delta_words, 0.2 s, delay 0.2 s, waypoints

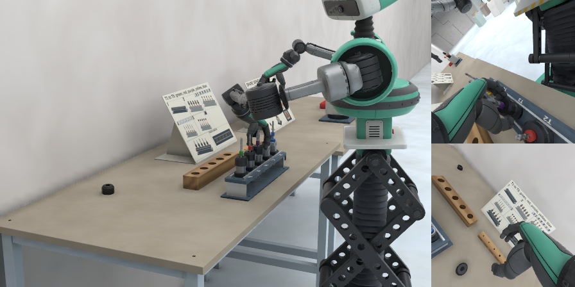R 226 412 2464, 0 100 -1, -99 0 11, 58, tips 15 10 124, 24 83 125, 6 83 125, -10 40 66, -22 40 59. L 150 541 2128, -1 100 -2, -78 -1 -63, 48, tips 15 -15 124, 24 -78 125, 6 -78 126, -10 -41 63, -21 -39 58. Base. Camera 1473, 0 24 97, 100 0 0

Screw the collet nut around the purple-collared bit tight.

R up 1 tipaway 0 open 1t500500500i500500500m500500500r500501500l500500500 L up 1 near 1 ccw 26 open 1t500502500m500500500r500500501l500500501
